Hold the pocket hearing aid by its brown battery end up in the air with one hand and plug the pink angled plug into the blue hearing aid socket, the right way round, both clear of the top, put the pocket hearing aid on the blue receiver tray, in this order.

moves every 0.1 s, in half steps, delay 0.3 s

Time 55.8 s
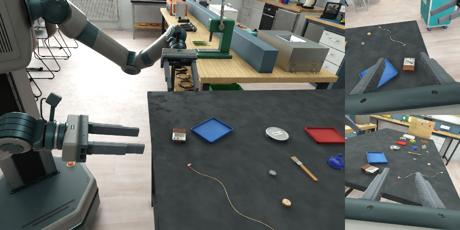C532 R489594365592526528530495405063e350611355 L515590427509550414401498488086e455602532

R600564524499490518500 L494568464532520498500
R585564524499490518500 L494560470530518499500
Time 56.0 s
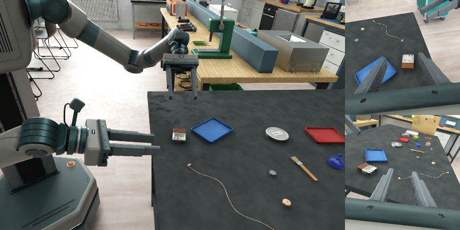C532 R499599367590530531533495406043e358606357 L514596423505557418400499493076e459599531

R565556521499490518500 L494550479526516500500e536480462
R546546518498490516500 L495536487520512501500
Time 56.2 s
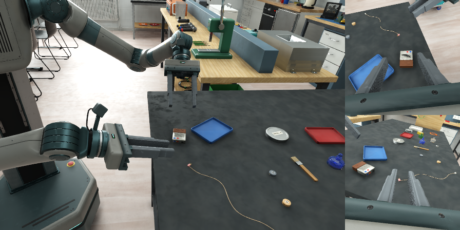C532 R508605369588535534537497407026e366599359 L514602419501564423400500499072e463596528

R527532513 L495522493513508499500
R512516508499496507500 L495510498508504499500
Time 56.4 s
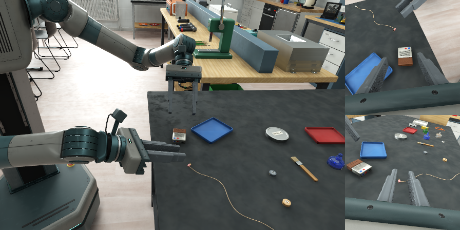C532 R515610371585539536540499408026e374593361 L514607417497570429400500504072e467594525

hold
R498498501
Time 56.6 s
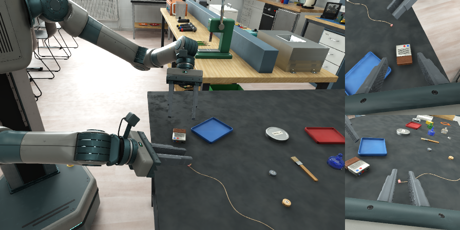C532 R518613372582542538542500409026e378587363 L514609416495573432400500507072e468593523

hold
hold
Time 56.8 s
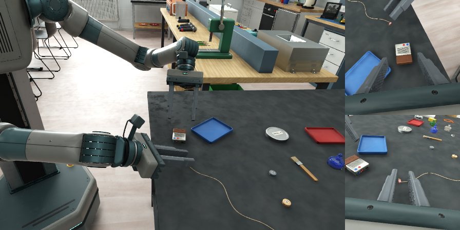C532 R519614373581543539543500410026e380586364 L514610416495574433400500508072e469592523

hold
hold
